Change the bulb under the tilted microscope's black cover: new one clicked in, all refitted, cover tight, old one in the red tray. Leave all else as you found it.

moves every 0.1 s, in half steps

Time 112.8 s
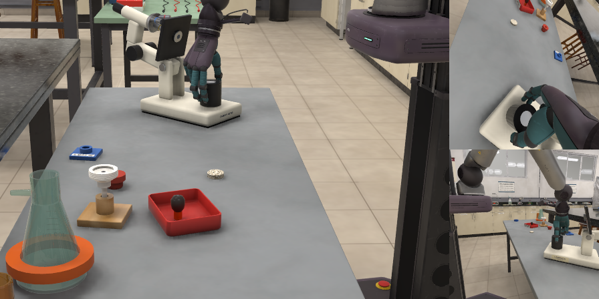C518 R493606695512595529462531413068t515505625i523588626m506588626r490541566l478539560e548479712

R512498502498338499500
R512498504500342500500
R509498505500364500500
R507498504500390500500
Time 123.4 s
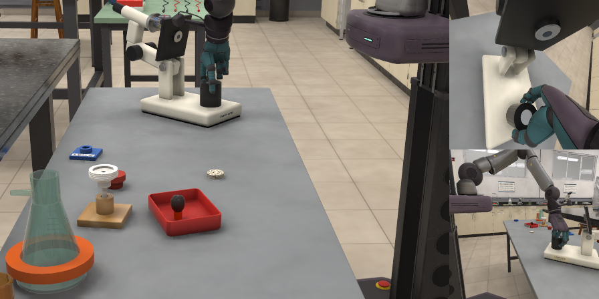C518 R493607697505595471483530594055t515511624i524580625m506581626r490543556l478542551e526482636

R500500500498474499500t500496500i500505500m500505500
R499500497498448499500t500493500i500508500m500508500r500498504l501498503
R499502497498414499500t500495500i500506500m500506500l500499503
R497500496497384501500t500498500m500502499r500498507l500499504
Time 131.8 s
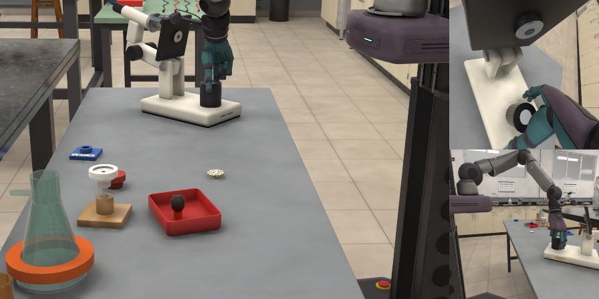C518 R493606697498595469507531595089t514494624i524598625m506598625r490541560l478540555e525488629

R500436500502498501500r501498504l501499504
R501426498504494502500i500499500l501500504
R504424497511482506500r500500502
R509428496518468510500r499500502
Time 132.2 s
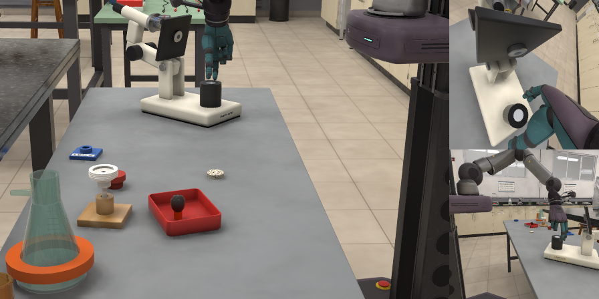C518 R493595697498596472502528596088t515495624i524598625m506598625r491539564l479539559e530482626

R519436490525456513500r499501501
R531444485529448513500r500501501
R545456479533444515500
R556464476533444515500r500500501
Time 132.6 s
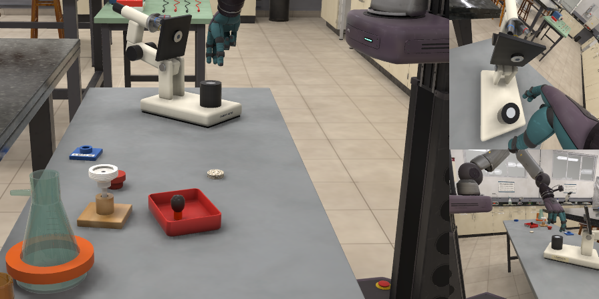C518 R498586695496599486474512596088t515495624i524598625m506598625r490540566l479539559e540470624

R564472474533444515500
R567476473533446515500
R559480475529452513500
R545484479523462512500
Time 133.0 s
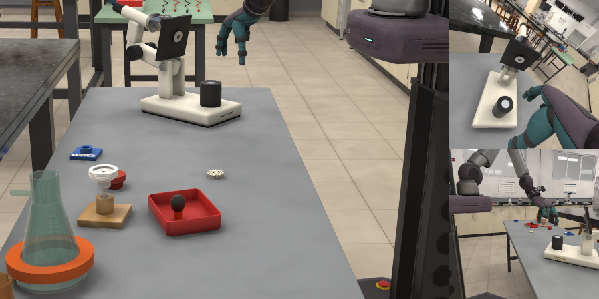C518 R507583691490599502448493585088t515495624i524598625m506598625r490540566l479539559e550457631

R528488486514474508500
R515494492
hold
hold
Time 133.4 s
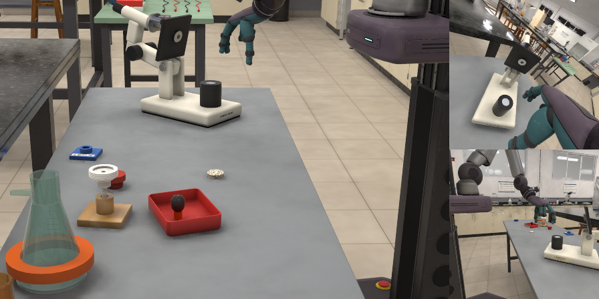C518 R510582690487599505441488580088t515495624i524598625m506598625r490540566l479539559e552454635

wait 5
R503500504
hold
hold
hold
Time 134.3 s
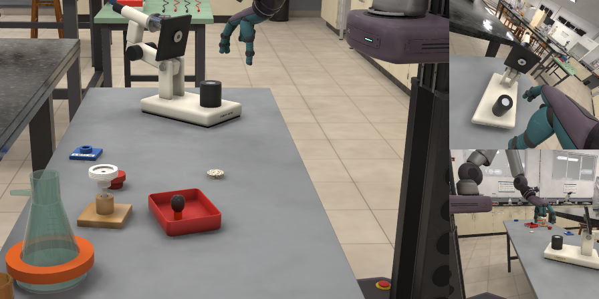C518 R510582690487599505441488580088t515495624i524598625m506598625r490540566l479539559e552454635

hold
hold
hold
hold
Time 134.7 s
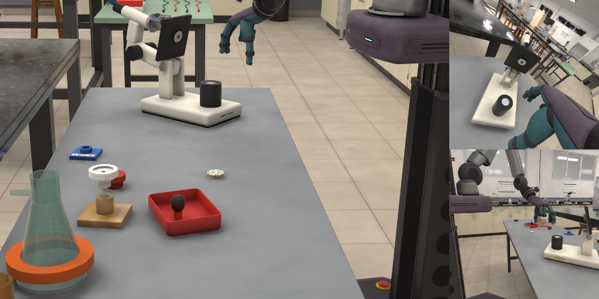C518 R510582690487599505441488580088t515495624i524598625m506598625r490540566l479539559e552454635

hold
hold
hold
hold
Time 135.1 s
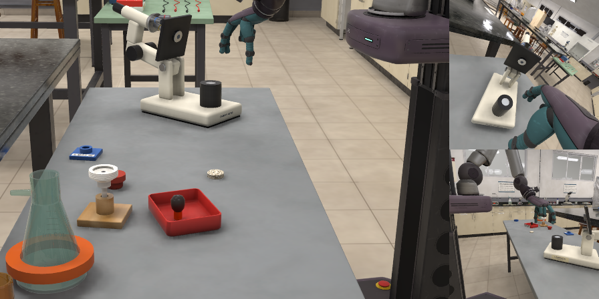C518 R510582690487599505441488580088t515495624i524598625m506598625r490540566l479539559e552454635

done
